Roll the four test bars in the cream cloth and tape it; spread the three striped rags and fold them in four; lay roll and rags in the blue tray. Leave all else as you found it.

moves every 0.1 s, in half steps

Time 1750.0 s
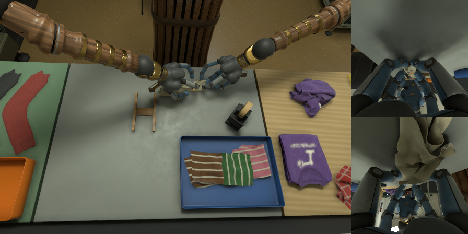C568 R530692369568570520527450582061t500459678i540503678m500539678r460500679e406572344 L554695374436576488565546440032t500517680i516499679m500465679r465500679e686606427

Lt500500499i499501500
Li502502500
Lt500501500i505503500
Li504502500
Li501500500
Li499499500
hold
Li499499500
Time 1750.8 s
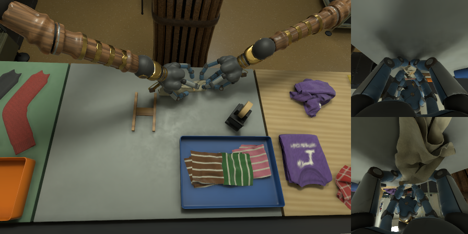C568 R531692369568570520527450582061t500459678i540503678m500539678r460500679e406572344 L554695374435576488565546440032t500517679i518501679m500465679r465500679e686606427

hold
hold
hold
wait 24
L500500504
L499498508
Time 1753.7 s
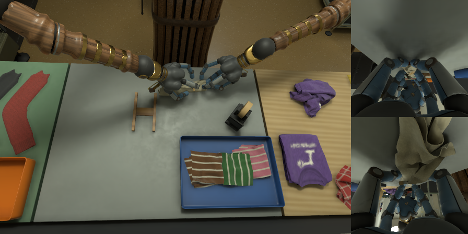C568 R531692369568570520527450582061t500459678i540503678m500539678r460500679e406572344 L554695374435576488565546440032t500517679i517500679m500465679r465500679e686606427

L498498510
L495500507
L492500503
L489500500
L487498499e492514499
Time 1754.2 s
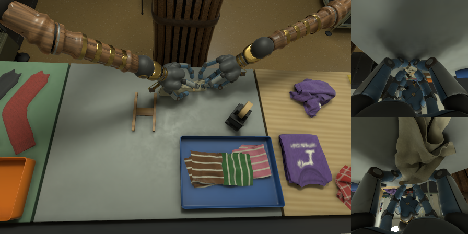C568 R531692369568570520527450582061t500459678i540503678m500539678r460500679e406572344 L553695375436576488565546440033t500517679i517500679m500465679r465500679e685607428

L486498498t500500499e490516498
L484500498e489516495
L484500498i500499500
L486500498
L488498497i500497500
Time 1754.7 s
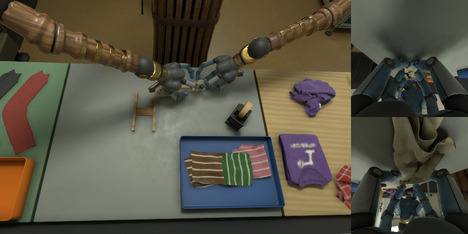C568 R530692369568570520527450582061t500459678i540503678m500539678r460500679e406572344 L549695374436576488565546440033t500517678i517501679m500465679r465500679e683611428

L492498499t500500501i501497500
hold
hold
Li500501500
Li500503500
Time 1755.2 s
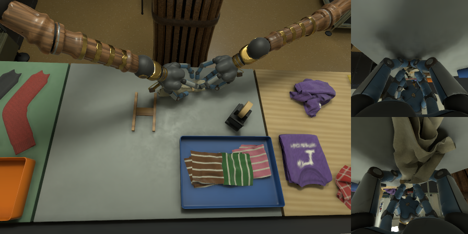C568 R530692369568570520527450582061t500459678i540504678m500539678r460500679e406572344 L549695374436576488565546440032t500517679i517499679m500465679r465500679e682611428

Li499504501
Li500501501
Lt500501499i500499500
hold
hold
hold
Lt500500501
hold
Lt500499501
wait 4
Lt500500499
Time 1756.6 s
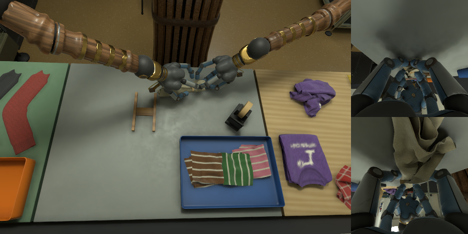C568 R530692369568570520527450582061t500459678i540504678m500539678r460500679e406572344 L549695374436576488565546440032t500517678i517501679m500465679r465500679e682611428

hold
Lt500501499
hold
Lt500500501
hold
hold
hold
hold
hold
hold
Lt500500499
hold
Lt500501499
hold
Lt500500501
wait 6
L503498503t500509500i508499500m500509500r509500500
L508498506t500516500i514499500m500503500r503500500
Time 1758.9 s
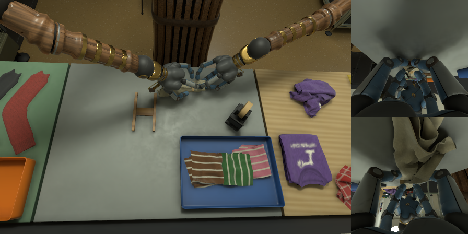C568 R530692369568570520527450582061t500459678i540504678m500539678r460500679e406572344 L549695374436576488565546440033t500521679i521500679m500469679r469500679e683611428

L515498506t500522499i518500500m500496500r496500500
L519500506t500522499i519500500m500488500r487500500
L523500507t500529499i523501500m500484500r483500500
L527502509t500534500i529501500m500482500r482500500
L531500509t500537500i534502500m500481500r482500500
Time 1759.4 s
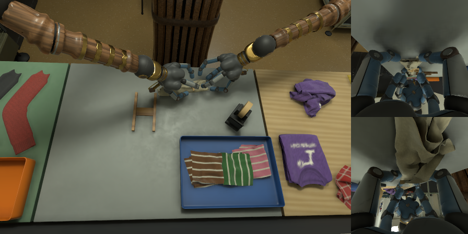C568 R530692369568570520527450582061t500459678i540504678m500539678r460500679e407572344 L554693376435575488565546439079t500550673i547498676m500451679r450500679e686605429

L531502509t500532502i532502500r487500500e517472505
L529502508t500527503i527503500e516474504
L527502507t500517505i511504502m499500500r500500499
L520506504t500497504i487503500m500512497r512500497
Lt500483501i468503496m500525493r525500493
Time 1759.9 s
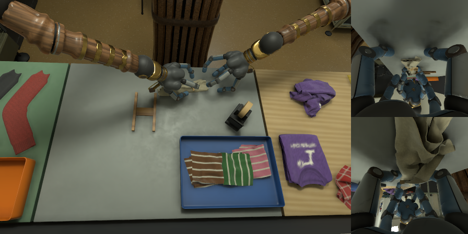C568 R530692369568570520527450582061t500459678i540504678m500539678r460500679e407572344 L560691376436576487565545439094t500561676i559499677m500448677r448500677e690599431

Lt500475496i458502489m500534488r533500488
Lt500502503i507500503m500488503r488500503
Li521500506
Lt500513504
Lt500510502
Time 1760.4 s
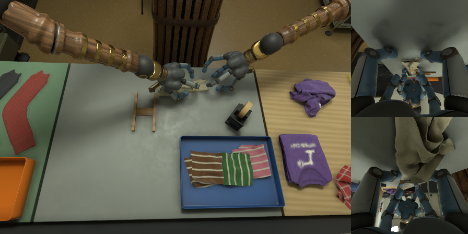C568 R531692369568570520527450582061t500459678i540504678m500539678r460500679e407572344 L560691377435575488565546439091t500553678i555500678m500442679r442500679e690598431

Lt500510501i506500500
Lt500510502i506501501
Lt500511502i506501501m500499500r499500500
Lt500511502i506501501
Lt500512502i506501501
Lt500513502i507501501
Lt500513502
Lt500513502
Lt500514502i506502501
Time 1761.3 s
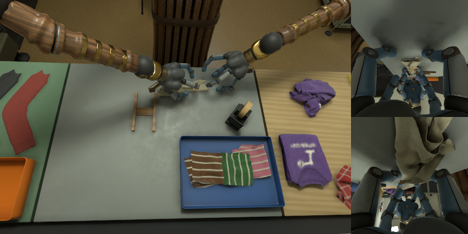C568 R530692369568570520527450582061t500459678i540504678m500539678r460500679e407572344 L560691377436576488565546439097t500557678i559499678m500441679r441500679e690598431

Li506502501
Lt500514502
Lt500514502i507502502
Lt500515502
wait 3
Lt500514502i507502501
Lt500515502
hold
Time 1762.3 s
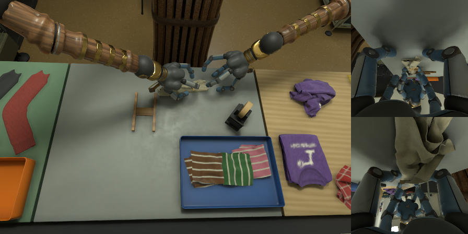C568 R530692369568570520527450582061t500459678i540504678m500539678r460500679e407572344 L560691377436576488565546439099t500559679i559500679m500441679r441500679e690598431

hold
hold
hold
Li507502500
hold
Lt500514501
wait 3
Lt500513502i506503501
hold
Lt500512502
hold
Li505503502
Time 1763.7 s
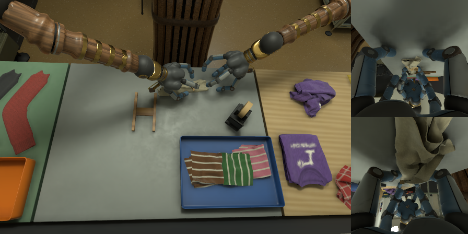C568 R530692369568570520527450582061t500459678i540504678m500539678r460500679e407572344 L560691377436576488565546439099t500560678i561500678m500441679r441500679e690598431

hold
Lt500511502
hold
R502500501t500498500i501496500m500503500r498500500
R502498501t500493501i507496501m500508501r492500501 Li505503501
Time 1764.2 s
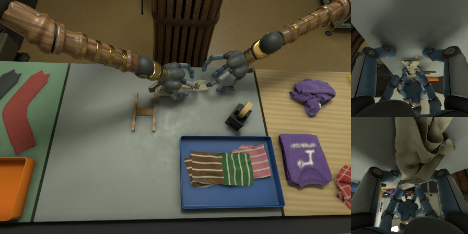C568 R531692369568570520527450582062t500458678i541504678m500540678r460500679e407572344 L560691377436576488565546439100t500560679i560500679m500441679r441500679e690598430

R503496503t500490500i511496500m500512500r488500500 Lt500510502
R503494503t500491500i511497500m500511500r489500500
R499496502t500493500i509498500 Lt500510501
R496496500t500495500i504500500 Lt500510501
R492498499i501500500 Li504504500
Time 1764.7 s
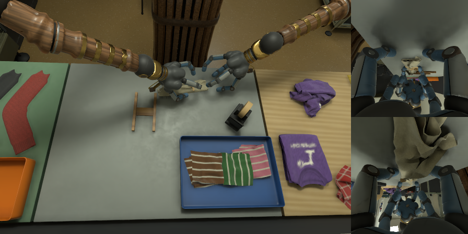C568 R531691369568570520527450582086t500447678i554500679m500553679r447500679e406572344 L560691377436576488565546439099t500560679i560500679m500441679r441500679e690598430

R488498497t500498501i499500500 Lt500509501
R484498496e508478490
R483500495e506478492
R486500496e502484494 Lt500509502
R490500498e504488495
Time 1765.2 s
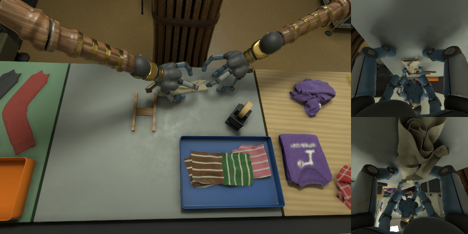C568 R527691367568570520527450582087t500447679i553500679m500553679r447500679e406568344 L560691377436576488565546439099t500559678i560499679m500441679r441500679e690598431

Re507492494
Rt500499500
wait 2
Lt500509502i503505501
Lt500497501i492501500m500507500r507500500
Rt500499500 Lt500494504i494500502m500506502r506500502
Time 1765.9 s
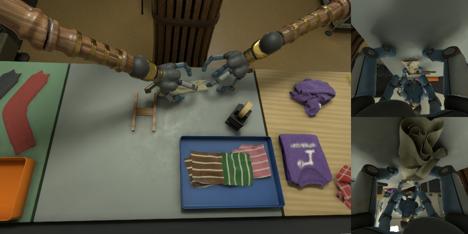C568 R526691367568570520527450582087t500447679i553500679m500553679r447500679e406567343 L560691377436576488565545439097t500558679i559500679m500442679r442500679e690598431

R500500504t500500501 Li497500502m500506502r506500502
Lt500500504i502499502m500506502r506500502
Lm500506502r506500502
Rt500499500 Lt500503502i503499502m500506501r506500501
Lt500503502i503498502m500508500r508500500
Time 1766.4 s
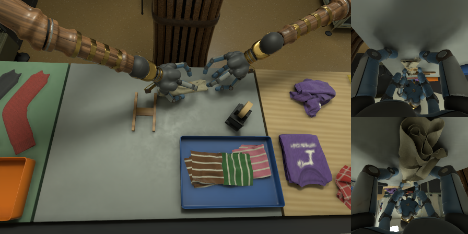C568 R526691367568570520527450582086t500447679i553500679m500553679r447500679e406567344 L560691377436576487565545439079t500550682i554498681m500451682r451500682e690598431

hold
hold
hold
hold
R500502504t500505500i496499500m500496500r505500500
R498506504t500511500i490500500m500491500r510500500e505502498
